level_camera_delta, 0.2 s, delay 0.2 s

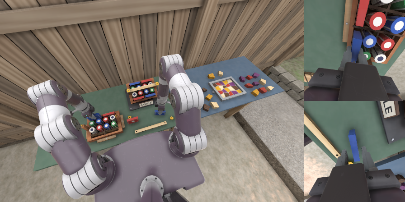R 70 814 410, 0 100 1, 2 -1 100, 39. L -456 795 349, 0 100 -1, 30 -1 -95, 19. Base. Camera 904, 0 85 52, 100 0 0

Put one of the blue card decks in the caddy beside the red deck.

R501507500500501500499 L500506501500500501494 B500500500
